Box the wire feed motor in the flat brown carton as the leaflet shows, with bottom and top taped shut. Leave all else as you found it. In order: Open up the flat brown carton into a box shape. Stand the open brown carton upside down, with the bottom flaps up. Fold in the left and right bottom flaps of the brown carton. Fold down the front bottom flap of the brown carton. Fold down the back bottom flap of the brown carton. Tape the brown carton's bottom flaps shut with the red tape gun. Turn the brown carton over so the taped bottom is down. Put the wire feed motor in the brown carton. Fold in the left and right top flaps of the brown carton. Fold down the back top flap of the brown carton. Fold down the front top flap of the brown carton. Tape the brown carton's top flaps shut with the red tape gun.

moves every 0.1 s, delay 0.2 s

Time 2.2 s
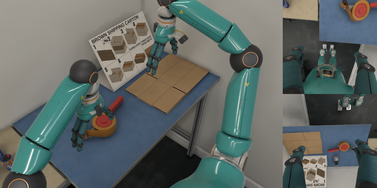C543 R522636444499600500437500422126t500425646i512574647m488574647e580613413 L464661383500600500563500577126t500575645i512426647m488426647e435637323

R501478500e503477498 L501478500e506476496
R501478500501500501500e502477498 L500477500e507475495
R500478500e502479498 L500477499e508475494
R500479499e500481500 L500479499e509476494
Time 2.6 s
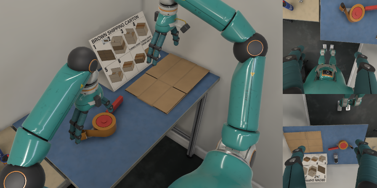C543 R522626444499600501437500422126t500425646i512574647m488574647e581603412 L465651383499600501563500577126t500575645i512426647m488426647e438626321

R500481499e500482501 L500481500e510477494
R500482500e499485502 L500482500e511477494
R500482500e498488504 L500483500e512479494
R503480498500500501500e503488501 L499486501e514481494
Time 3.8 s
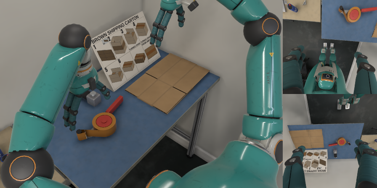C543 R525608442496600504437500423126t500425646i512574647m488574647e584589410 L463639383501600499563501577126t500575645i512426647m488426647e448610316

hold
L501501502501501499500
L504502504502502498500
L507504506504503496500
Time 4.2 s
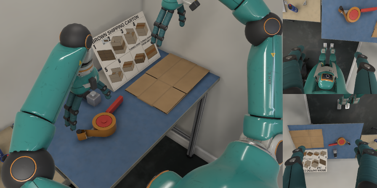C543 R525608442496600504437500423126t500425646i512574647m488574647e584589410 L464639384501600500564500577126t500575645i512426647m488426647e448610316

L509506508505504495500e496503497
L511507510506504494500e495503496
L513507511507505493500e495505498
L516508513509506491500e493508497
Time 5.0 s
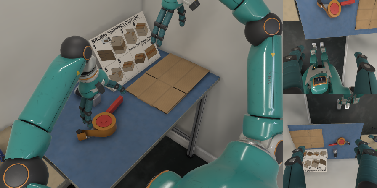C543 R525608441496600504437500423126t500425646i512574647m488574647e584589410 L476646393524595518570470564126t500575645i512426647m488426647e443616315

L528503515514506484500e490515494
L528500514515505483500e489517493
L528495513516504482500e489517492
L527493512516503481500e489518492
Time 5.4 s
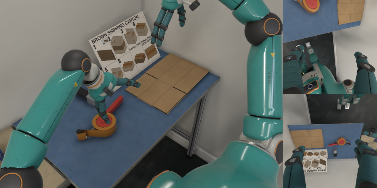C543 R525608441495600504437500423126t500425646i512574647m488574647e584589409 L489647400547582534565442549126t500575645i512426647m488426647e439622313

L526489511517502480500e489518491
L523485509517500479500e489519490
L519483507517498479500e489521489
L515480506517496478500e490521489
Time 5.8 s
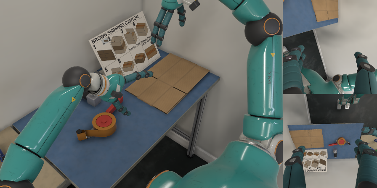C543 R525608441496600504437500423126t500425646i512574647m488574647e584589410 L500642405568554549545416530126t500575645i512426647m488426647e435629309

L510478505516495478500e490521489
L503477504515492478500e491522488
L496478503514490478500e491523487
L490478501513488478500e493521486
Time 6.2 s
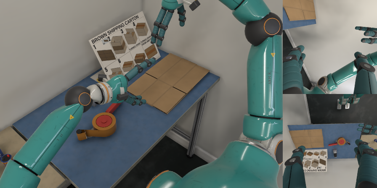C543 R525608441496600504437500423126t500425646i512574647m488574647e584589410 L505632408575517564514402511126t500575645i512426647m488426647e431638304

L483483500511486478500e493523486
L477485499510484479500
L469491501507482479500
L462494502504480478500e496524489
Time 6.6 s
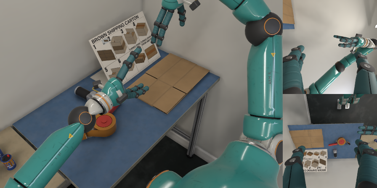C543 R525608441495600504437500423126t500425646i512574647m488574647e584589409 L498623409559483579482402493126t500575645i512426647m488426647e428647298

L454501504501478477500e498527491
L446512507498476477500e500527493
L442520507494475478500e502526494
L441532506490475478500e503527495
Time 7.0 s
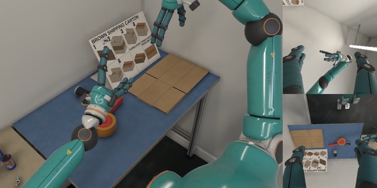C543 R525608441495600504437500423126t500425646i512574647m488574647e584589410 L477623411523468592455413481126t500575645i512426647m488426647e427657294

L443544503487476479500e504526496
L447552498484477481500e505525496
L455558493481479483500e505524496
L463561488479481484500e506522497
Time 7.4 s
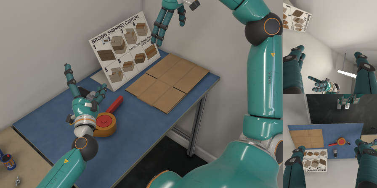C543 R525608441495600504437500423126t500425646i512574647m488574647e584589410 L452641412481486597438425477126t500575645i512426647m488426647e428668291

L470563484478483485500e506521497
L478560480477486487500e506519496
L485558477477489488500e506518496
L490553476478491489500e506516497
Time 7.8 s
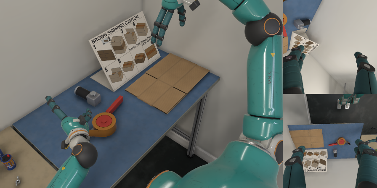C543 R525608441495600504437500423126t500425646i512574647m488574647e584589410 L438669405459524588427434483126t500575645i512426647m488426647e431678289

L494549476479493490500e506514497
L498543476481494491500e506512498
L501538477482496491500e505511498
L503532479484498492500e504510498
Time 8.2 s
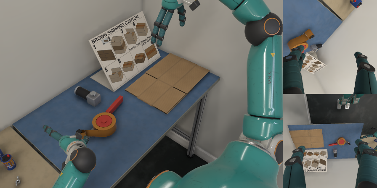C543 R525608441495600504437500423126t500425646i512574647m488574647e584589409 L435691394456555571419442494126t500575645i512426647m488426647e433684287

L504526481487499494500e504508498
L504520484489499495500e503506499
L503514488492499496500e503504500
L502510492494500497500e502503500
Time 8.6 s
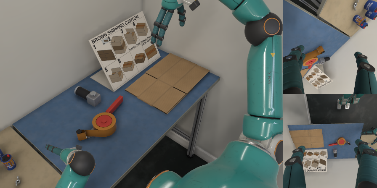C543 R525608441495600504437500423126t500425646i512574647m488574647e584589410 L437704385461572557413450504126t500575645i512426647m488426647e435688286

L502505496
L501503498
hold
hold
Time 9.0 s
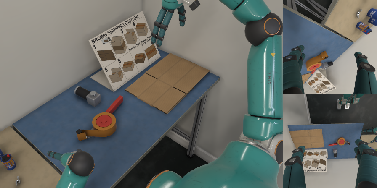C543 R525608441496600504437500423126t500425646i512574647m488574647e584589410 L438707382463576553412453507126t500575645i512426647m488426647e435689286

hold
R500500500500500501500
R500500501
R501500503499500503500
R502501505499500504500
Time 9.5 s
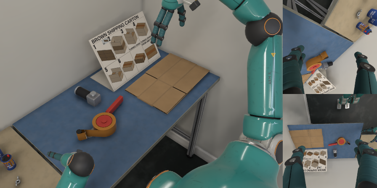C543 R525608441495600504437500423126t500425646i512574647m488574647e584589410 L437707382463576553412453506126t500575645i512426647m488426647e435689286

R503501507499500506500
R504501508499500508500e514502502
R504502510498500510500e517503502
R505502512498501511500e519506504
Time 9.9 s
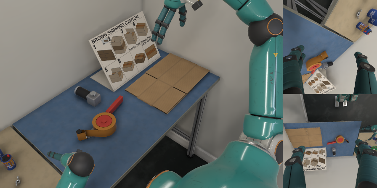C543 R526608444486599502437493423126t500425646i512574647m488574647e589590411 L437707382463576553412453506126t500575645i512426647m488426647e435689286

R505502513498501513500e521508507
R505504515497501514500e523511507
R505504516496501516500e525515508
R504505517496501518500e526517509
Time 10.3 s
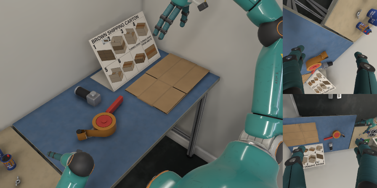C543 R528609450468595499439478424126t500425646i512574647m488574647e598593413 L437706382463576553412453506126t500575645i512426647m488426647e435689286

R504505518496502519500e528519508
R503505518495502521500e528522508
R502507519494502522500e527527510
R501508520493503523500e526531511
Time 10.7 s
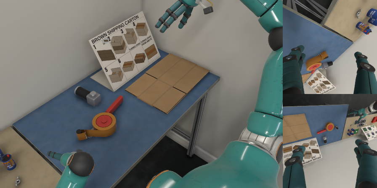C543 R529611457442581494447457427126t500425646i512574647m488574647e609601417 L437707382463576553412453506126t500575645i512426647m488426647e435689286

R500507520493504525500e526534510
R497511520491504525500
R495511520490504526500
R493512521489505527500e516546512
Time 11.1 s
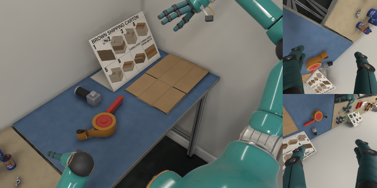C543 R527615465417555489463432436126t500425646i512574647m488574647e619616422 L438707382463576553412453506126t500575645i512426647m488426647e435689286

R490514520487506527500e512550512
R485515519485506527500e506555513
R482516517484506526500
R477520515483506525500
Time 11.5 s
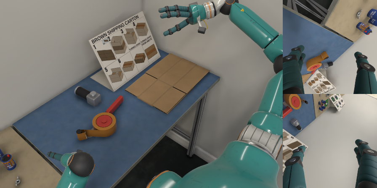C543 R522619474402516490491412454126t500425646i512574647m488574647e624637427 L438706382463576553412453506126t500575645i512426647m488426647e435689286

R472523513480506523500
R466524508478505522500e481554507
R459527502477504520500e476552505
R452529495475503517500e468552504
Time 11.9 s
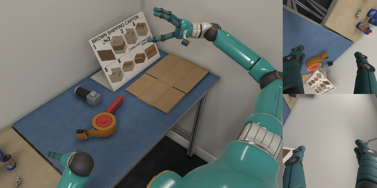C543 R510627479402479499521404481126t500425646i512574647m488574647e619661430 L437707382463576553412453506126t500575645i512426647m488426647e435689286

R446529487474501514500e462550501
R440527477474499511500e456545499 L500499500500500500500
R432530468475498507500e450541496 L500500500
R424539463479500499500
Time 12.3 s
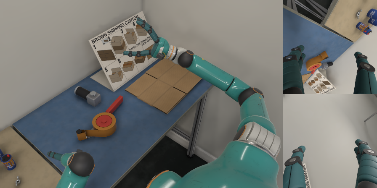C543 R487639474409460512541411517126t500425646i512574647m488574647e603682431 L437706382463576553412453506126t500575645i512426647m488426647e435689286

R423547464489504490500
R433554471500506482500e455514495
R447556479508506477500e465505498
R457556482513505475500e472500499
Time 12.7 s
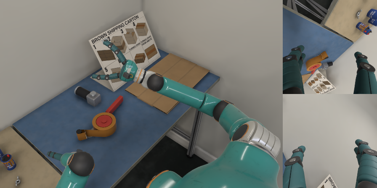C543 R455658459406474522533411532126t500425646i512574647m488574647e580694428 L437707382463576553412453506126t500575645i512426647m488426647e435689286

R463556482516503474500e474498499
R467555479516500473500e473496498
R468558475514498471500e470496497
R472555476507498471500e467495495
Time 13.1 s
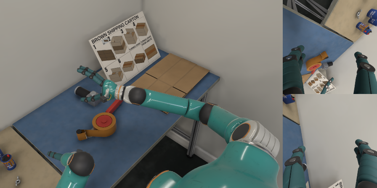C543 R437683450403505524498401510126t500425646i512574647m488574647e567694427 L437707382463576553412453506126t500575645i512426647m488426647e435689286

R480544482495502475500e468496493
R488525491482509482500 L500499500
R495515497472515488500
R500508501467519493500
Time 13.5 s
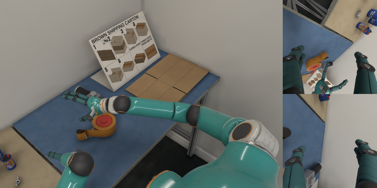C543 R428703442412540525464408516126t500425646i512574647m488574647e554693424 L437707382463576553412453506126t500575645i512426647m488426647e435689286

R503504501467521495500
R505503498469520495500e484498493
R505503496472519496500e485497494
R506503494474518496500
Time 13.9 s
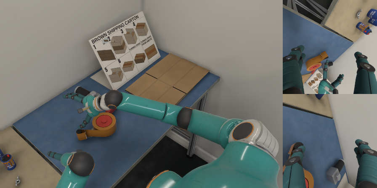C543 R429706442424560524468432566126t500425646i512574647m488574647e545692420 L437707382463576553412453506126t500575645i512426647m488426647e435689286

R506503492476517495500
R506503492479516495500
R506502491481514495500
R506502490483512495500
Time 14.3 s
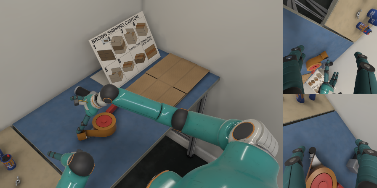C543 R432708439434573518485463592126t500425646i512574647m488574647e540692417 L437707382463576553412453506126t500575645i512426647m488426647e435689286

R505502491485511495500
R505502491487510496500
R504501492489508497500
R504500494491506497500
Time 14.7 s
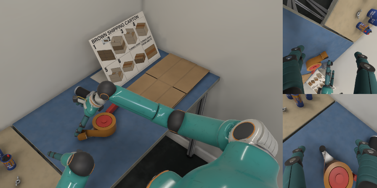C543 R434709435442581511500487599126t500425646i512574647m488574647e536691415 L437707382463576553412453506126t500575645i512426647m488426647e435689286

R503500495493504497500
R502501496496503498500
R501501498498502499500
hold
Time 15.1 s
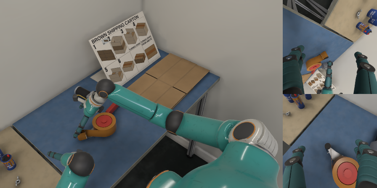C543 R436709432445584506506497600126t500425646i512574647m488574647e535691414 L437707382463576553412453506126t500575645i512426647m488426647e435689286

hold
hold
B501499498
B503496494
B507491488
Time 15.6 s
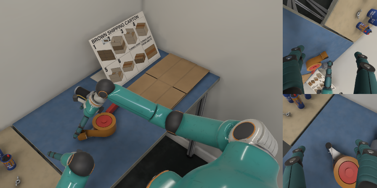C543 R436709432446584506507498600126t500425646i512574647m488574647e535691414 L438707383463576553412453507126t500575645i512426647m488426647e435689286

B511485481
B515481474
B518477468
B521473463
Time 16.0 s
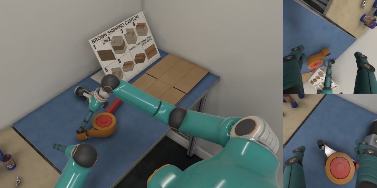C543 R443709445446584509513498599126t500425646i512574647m488574647e541691422 L442707395466576555413453511126t500575645i512426647m488426647e434689299

B523469458
B524466454
B526464451
B527463450
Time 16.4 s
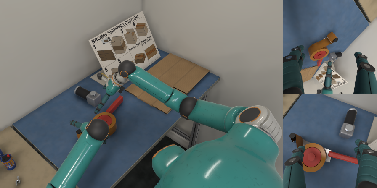C543 R462709473448584516525498597126t500425646i512574647m488574647e556691438 L454707424473576559415453522126t500575645i512426647m488426647e435689330

B528462449
B528461448
B528462448
B527463449
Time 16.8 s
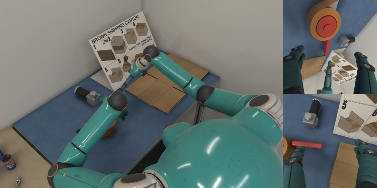C543 R490709505451584523540498592126t500425646i512574647m488574647e577691455 L475707457483576562419453535126t500575645i512426647m488426647e441689367

B526465452
B524467455
B522470459
B520473464
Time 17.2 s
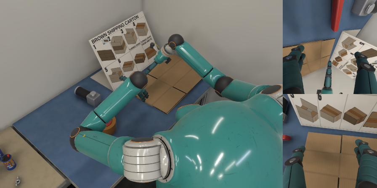C543 R521709530454584530553498585126t500425646i512574647m488574647e599691468 L499707485492576564425453547126t500575645i512426647m488426647e452689401

B518477469
R499499499 B514482474
B510487481
B507491488
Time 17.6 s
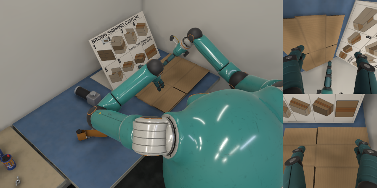C543 R543709545458584534561498579126t500425646i512574647m488574647e615691475 L517707502498576564430453554126t500575645i512426647m488426647e462689422

B503496494
hold
hold
hold
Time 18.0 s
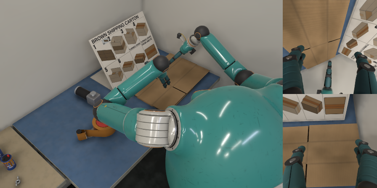C543 R548709547458584535563498578126t500425646i512574647m488574647e619691476 L521707506500576565431453555126t500575645i512426647m488426647e465689427

hold
hold
hold
hold
